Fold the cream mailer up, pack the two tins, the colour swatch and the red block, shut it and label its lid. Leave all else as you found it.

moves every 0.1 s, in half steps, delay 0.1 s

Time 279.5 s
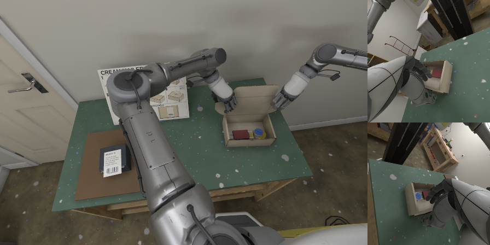C557 R597664377487598515429501429045t514520634i525581636m507581635r489582631e673594326 L530664377512598514429499570046t514480634i525418635m507418636r488418632e458584326

R487494489493530507500t501504500i500495500m500496500r500496500 L511496489493468493500t501496500i499505500m500505500r500505500
R488494485491538507500t501505500i500494500m500495500r500495500 L510494483493462491500t501495500m500506500r500506500e476494486
R492494483493540507500t500501500i500495500m500495500r500495500 L506494481493462493500i500505500m500506500r500505500
R492496481496538504500t500503500m500500499r500499500 L508496483495462494500t500493499i500502499m500501499r500502499
R490498483496536502500t501512498i500495499m500499500r500498500e519484486 L512496483498462496500t501485497i500506498m500502498r500504499
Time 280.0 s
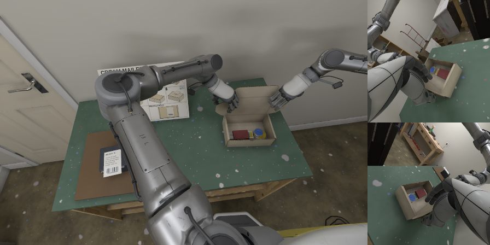C557 R595663375486598513412494453039t514521634i525575636m507576635r489578631e679594322 L533663374514598512411507546038t514478634i525424635m507424636r489422632e452582323

R486498481498532502500t502521496i499492498m500497499r499497499 L514498480498468500500t502478495i499509498m500503498r500504499
R484498480498526498500t502523494i499491497m500496499 L514498480498474502500t501481495
R482498482498520496500t502520495i499491498m500494499r500497500 L518498484498480502500t501483496i499507499m500505500r500503500
R480498486498514498500t500510498i500496500r500499500 L519498486498486502500t500490498
R487498491500508500500t499502500i501501501m500498500 L513498491t499497500i501501501
